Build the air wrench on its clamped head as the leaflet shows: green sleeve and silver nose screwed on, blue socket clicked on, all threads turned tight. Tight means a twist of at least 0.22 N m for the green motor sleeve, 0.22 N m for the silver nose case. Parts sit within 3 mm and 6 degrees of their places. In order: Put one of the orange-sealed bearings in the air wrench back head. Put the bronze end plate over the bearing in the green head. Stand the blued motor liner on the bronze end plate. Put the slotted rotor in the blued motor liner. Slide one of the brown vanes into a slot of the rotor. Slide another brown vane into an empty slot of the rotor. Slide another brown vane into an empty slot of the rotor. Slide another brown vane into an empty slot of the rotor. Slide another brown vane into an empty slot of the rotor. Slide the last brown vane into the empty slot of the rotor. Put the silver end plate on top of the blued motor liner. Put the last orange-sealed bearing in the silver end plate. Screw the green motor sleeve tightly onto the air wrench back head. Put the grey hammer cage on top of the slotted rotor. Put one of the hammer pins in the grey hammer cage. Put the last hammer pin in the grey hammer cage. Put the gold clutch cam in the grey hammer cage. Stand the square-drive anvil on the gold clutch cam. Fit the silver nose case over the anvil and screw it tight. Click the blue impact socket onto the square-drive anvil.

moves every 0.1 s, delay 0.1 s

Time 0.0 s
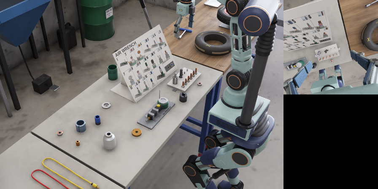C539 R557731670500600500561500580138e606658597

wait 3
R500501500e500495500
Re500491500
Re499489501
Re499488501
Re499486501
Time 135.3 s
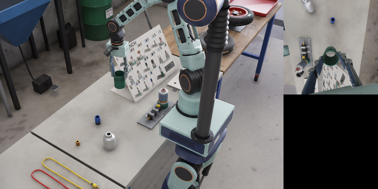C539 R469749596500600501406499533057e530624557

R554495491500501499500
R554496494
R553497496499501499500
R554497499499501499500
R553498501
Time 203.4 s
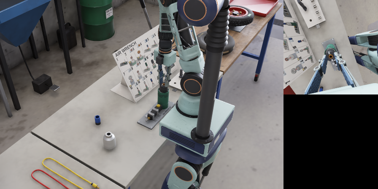C539 R526758591500600500574500432030e525618538

R500489501e504497491
R503488507500500500503
R507491515
R514496530
R519500540500499500500
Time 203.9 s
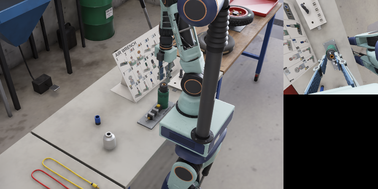C539 R528754594500600501574500433033e527618536

R522505547500497500500
R524507551500496500500
R524509551501496500500
R524511551501496500500
R524512550501496500500
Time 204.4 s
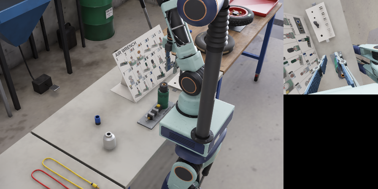C539 R539756619500600500577500436033e521627557

R524513551501496500500
R523516550501496500500
R522519548501497500500
R519523540501498500500
R515525531502498500500
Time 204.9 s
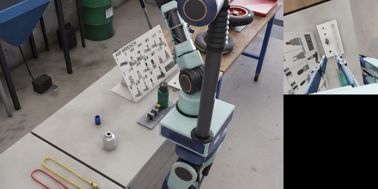C539 R552764646500600499581499442033e525643581

R508521519
R503516509
R501508503
hold
hold
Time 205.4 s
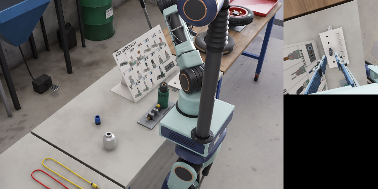C539 R557774656500600500583500444033e528653590

hold
hold
hold
hold
R500505500
R500510499e497507504
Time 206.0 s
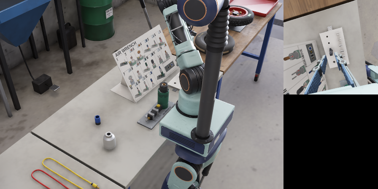C539 R556774656500600501582500443033e528652590

R500515499
R500518499
R501515500
R501509501
R500504500
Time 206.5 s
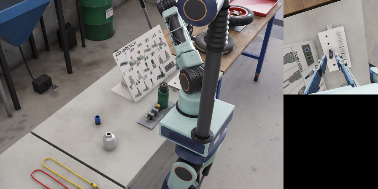C539 R557782655500600500582500443033e528657593

hold
hold
hold
R500500500500500500467
hold
hold
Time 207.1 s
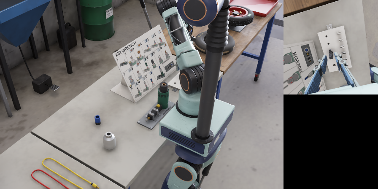C539 R557783655500600501582500443027e528657593

hold
hold
hold
hold
hold
R500496500
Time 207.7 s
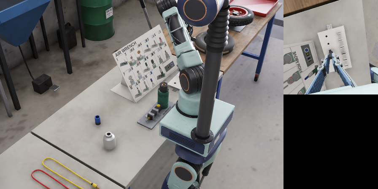C539 R557783655500600501582500443012e528657593

R500491500
R500487500
R500485499
R498480497
R495474492
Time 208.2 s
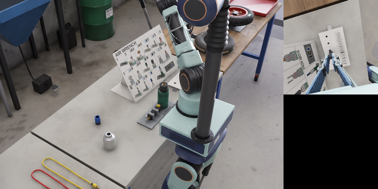C539 R557777655500600501582500443012e528654591

R490470480
R485467471
R481468463
R480471459
R480475458
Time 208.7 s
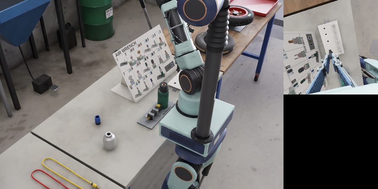C539 R549761641500600502582501443012e524639577

R480476457
R480476456e498475456
R480477456
R479478456
R480479455498501500500
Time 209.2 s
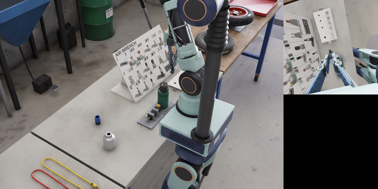C539 R539749620500600502582501443012e524624552

R480480455
R480481456
R483486461
R486492468
R491499481
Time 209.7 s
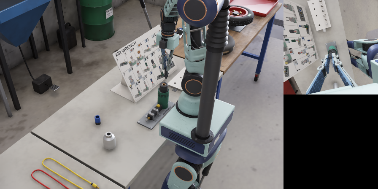C539 R528739595500600501582501443012e542613530

R494503490
R497503496500500500500
hold
hold
hold
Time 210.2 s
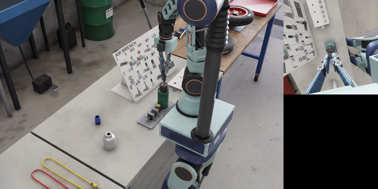C539 R526739591500600500582500443012e547613527

hold
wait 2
R500504500
R500509500500501501500
R500511500
R500509500
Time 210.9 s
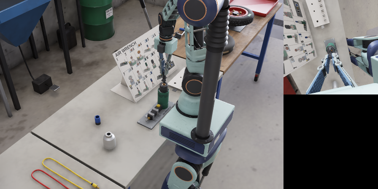C539 R526742591499600500581501442012e545613528

R500508500
R500509500
R500508500
R500505500
R500502500
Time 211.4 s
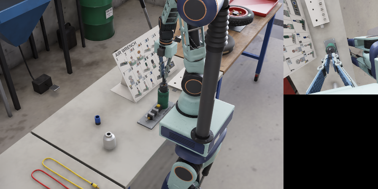C539 R526747591499600500581501442012e538614530

hold
hold
R500501500500500500512
hold
hold
hold
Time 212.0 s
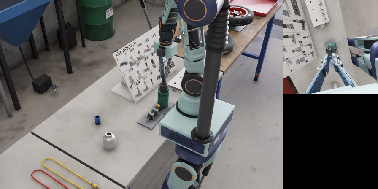C539 R526747591499600501581501442014e538614531

hold
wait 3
R499494500500500500540
R499488499500500500540
R499486498500500500540
R496489495500500500540
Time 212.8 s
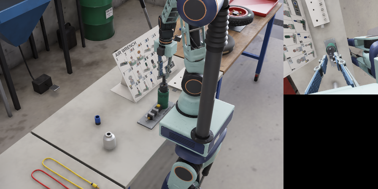C539 R526744591499600501581501442034e541613529

R487493487500500500535
R478498477
R470503469
R465507464
R463510461
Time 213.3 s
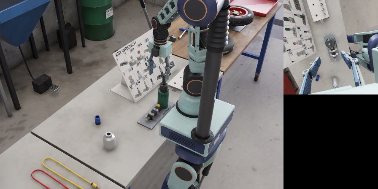C539 R517742582499600501581502442082e551612526

R463511461499500500500
R463511460499500500500
R462512461
R463513461
R463514462
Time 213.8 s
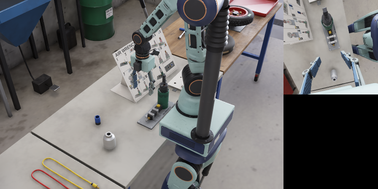C539 R497748561500600501581500442082e543613524

R462514462e467506486
R462514462
R463516461499500500500
R464517463
R463519463
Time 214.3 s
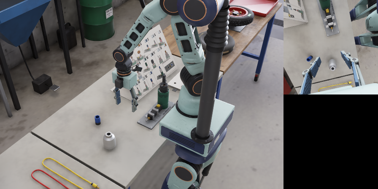C539 R479755543500600501581500442082e525616516

R464521464
R470524469
R476526476
R485522486
R493515494
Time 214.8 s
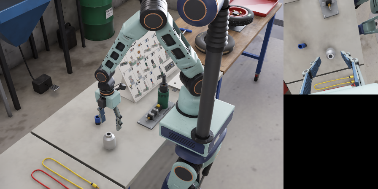C539 R460768523501600501581500442082e507625506

R497507499
hold
R500501501
hold
hold
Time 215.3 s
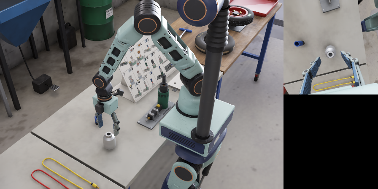C539 R458772521500600500581500442082e503628506

hold
hold
R499505500
R499511500
R499521500
R499528500
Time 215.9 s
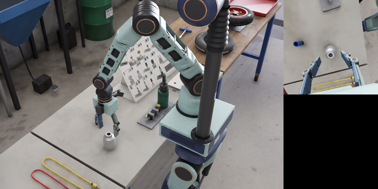C539 R458773522500600500581500442082e501629506

R500530500
R500526500
R500518500
R500510500500500501500
R500504500
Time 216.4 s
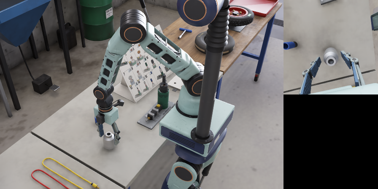C539 R458788522500600500581500442082e491638508

R500501500
hold
hold
R500500500500500500460
R500500500500500500460
R500500500500500500460
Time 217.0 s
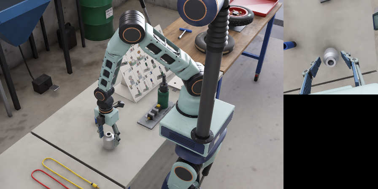C539 R458789522500600500581500442079e490638508

R500500500500500500460
R500500500500500500460
R500500500500500500490
R500500500500500500490
R500500500500500500490
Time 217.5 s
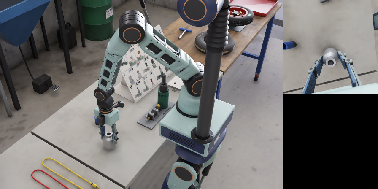C539 R458789521500600500581501442058e490638508

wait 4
R500494501
R502486502500499500500
R508474508500495500500
R515465516500488500500
R522462524500478500500
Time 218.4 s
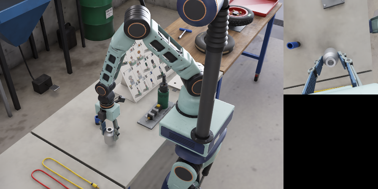C539 R460781524499600500585501447058e495634509

R527464529500468499500
R528469529500461499500
R527473528500457499500
R525476527500456500500
R523479525500456499500
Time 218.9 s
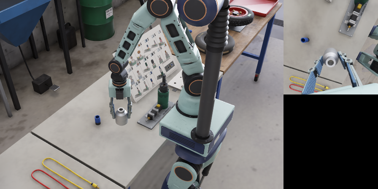C539 R474764539499600500599501510058e516620520

R522481524501456499500
R522482523501456500500
R522482522500456500500
R521483522500456499500
R521484522501456499500
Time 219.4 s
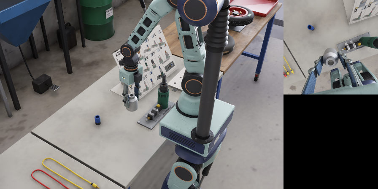C539 R487754551499600499560501580058e533614526

R521484522501456500500
R522484522501457500500
R522484523501456499500
R523484524500455499500
R524483526500456499500
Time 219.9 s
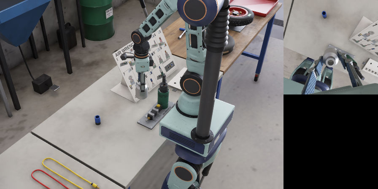C539 R499745563500600500482500598058e545612524

R526482528500456500500
R529482529501457500500
R532482533501459500500
R535482536501462499500
R533485535501473499500
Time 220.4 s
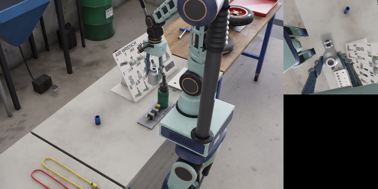C539 R515735580499600500417499556058e553612522

R528489529501483499500
R519496520500491499500
R510501512
R504503505
hold
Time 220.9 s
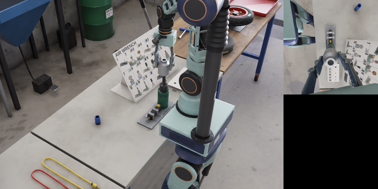C539 R525732591500600499407500536058e552612524

hold
hold
hold
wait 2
R501504500
R502509500
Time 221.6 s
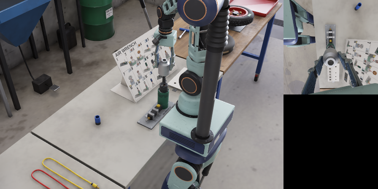C539 R526733591500600500407500536058e552612525

R501517500
R500523500
R500527500
R500526500
R501522499
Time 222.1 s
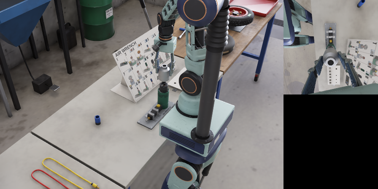C539 R526743592500600500407500536058e545613530

R500515500
R500509500
R500506500
hold
hold
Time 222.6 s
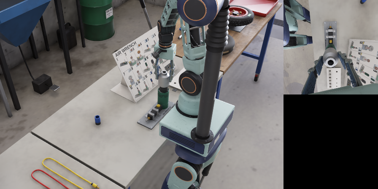C539 R526751592500600500407500536058e540615536

R500499500
hold
R500500500
R500505500
R500510500
R500515500
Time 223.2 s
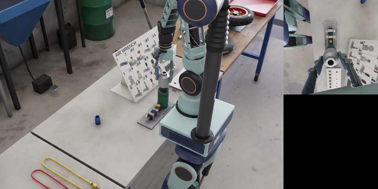C539 R526752591500600500407500536058e539615537

R499516500
R499513500
R500507500e492503504
hold
R500501500
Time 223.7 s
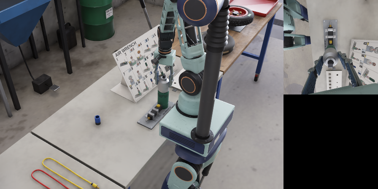C539 R526759591500600500407500536058e534617542

hold
hold
R500501500500513500500
R500501500501528500500
R500501500501541500500
R500501500500549500500
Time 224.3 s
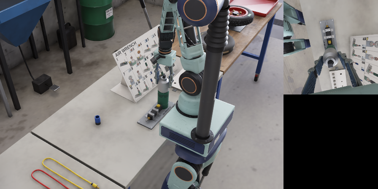C539 R526759591500600500415500553058e533617541

R500501500500553500500
R500501500500554500500e486503497
R500501500500554500500
R500501500500554500500
R500501500500554500500
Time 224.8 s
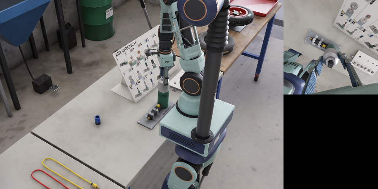C539 R526759591500600500485500599058e527618540

R500501500500553499500e481506495
R500501500500553499500
R500501500500553499500
R500501500500554500500e476509494
R500501500500553500500
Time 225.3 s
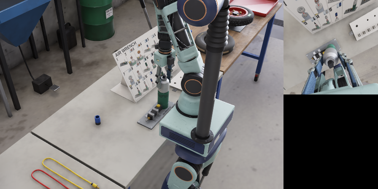C539 R526759591500600500581500558058e519621537

R500501500500553499500
R500501500500553499500
R500501500500553499500e471517493
R500501500500554499500
R500501500500553499500
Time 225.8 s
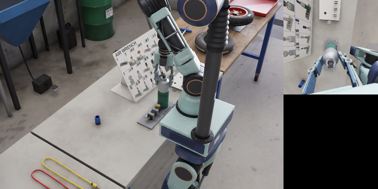C539 R526759591500600500593500463058e505627533

R500501500500553499500e470522494
R500502500500553499500
R500502500500554499500
R500502501499553499500e474526496
R500502501499551499500
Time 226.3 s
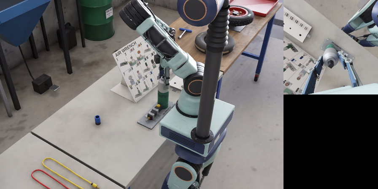C539 R526759591500600501519501402058e491637530

R500501500500544499500
R500501500500535500500e485517500
R500501500500519500500
R500501500500506500500
hold
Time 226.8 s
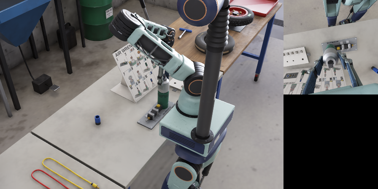C539 R526759591500600500450500413058e482647528

hold
R500502501500500500512
hold
hold
hold
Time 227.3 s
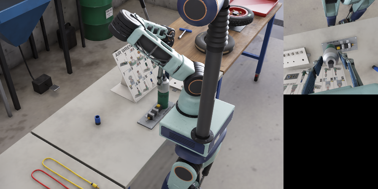C539 R526760592500600500449500414064e482647528

R501500499
hold
R500500500500492500500
R500500500500480500500
R500500500500466500500
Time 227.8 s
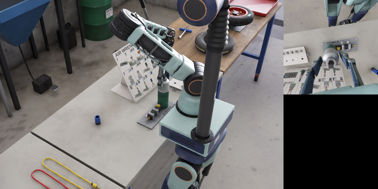C539 R526760592500600500457500410070e482646529

R500500500500455500500
R500499500500449500500e520480503
R500499500500447500500
R500500500500447500500
R500500500500447500500
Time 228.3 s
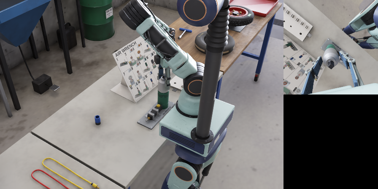C539 R526760592500600500533500406070e492636530

R500500500500447500500e525483505
R500500499500447500500
R499500500500447500500
R500499500500447500500
R500499500500447500500e522488507
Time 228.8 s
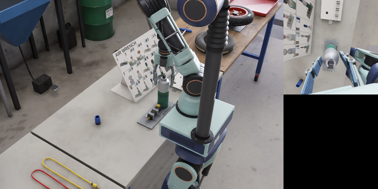C539 R526760592500600500599500486070e507626534

R500500500500447500500
R500500500500447500500
R500500500500447500500
R500500500500447500500
R500500500500447500500
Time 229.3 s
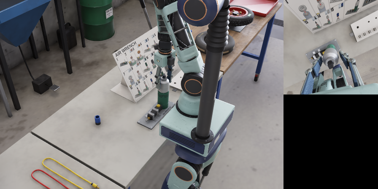C539 R526760591500600500565500576070e519620538

R500500500500447500500e513497504
R500500500500447500500
R500500500500447500500
R500500500500448500500
R500500500500447500500
